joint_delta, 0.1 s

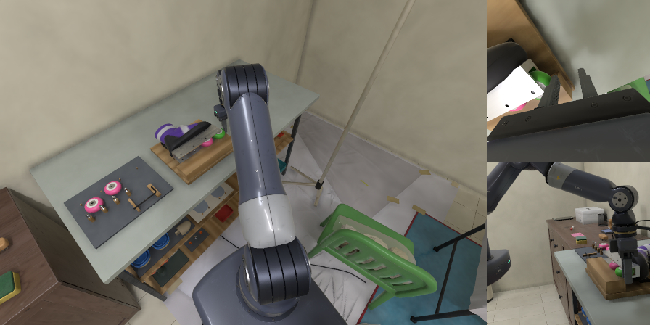R joints 22 64 48 1 68 -23, 624 -211 74, 1 -1 -100, 1 -100 1, 35. Torso joints 511. Base. Camera -5 142 720, 52 -36 -78, -55 -83 1

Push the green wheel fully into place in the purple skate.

R497499503500499502501 B500500500
